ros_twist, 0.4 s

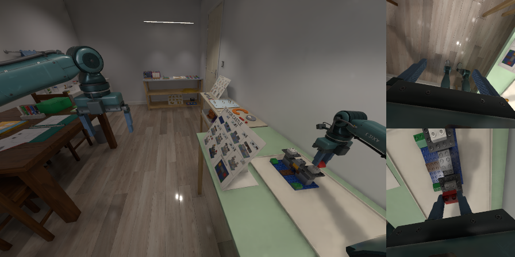R 420 -639 156, 0 0 -100, -6 -100 0, 31. L 533 184 345, 0 0 -100, 0 -100 0, 110. Base. Camera 118 -16 570, 85 -16 -51, -19 -98 0

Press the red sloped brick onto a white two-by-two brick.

right_twist: {linear: {x: 0.007, y: -0.002, z: -0.021}, angular: {x: 0.00, y: 0.00, z: 0.00}}
right_gripper: {position: 0.000}
left_twist: {linear: {x: 0.000, y: 0.000, z: 0.000}, angular: {x: 0.00, y: 0.00, z: 0.00}}
left_gripper: {position: 0.110}
cmd_vel: {linear: {x: 0.000, y: 0.000}, angular: {z: 0.000}}
